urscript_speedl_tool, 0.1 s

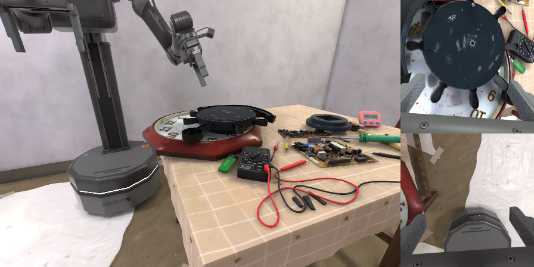R -347 -48 465, 0 100 0, -95 0 -32, 110. L 11 52 662, 35 88 -33, 3 -36 -93, 110. Camera 795, -1 36 93, 100 3 0

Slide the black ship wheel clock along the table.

speedl(in_tool([0.000, 0.000, 0.000, 0.00, 0.00, 0.00]), a=5) # right
rq_move(0) # right
speedl(in_tool([-0.107, 0.093, 0.001, 0.06, -0.30, -0.18]), a=5) # left
rq_move(0) # left
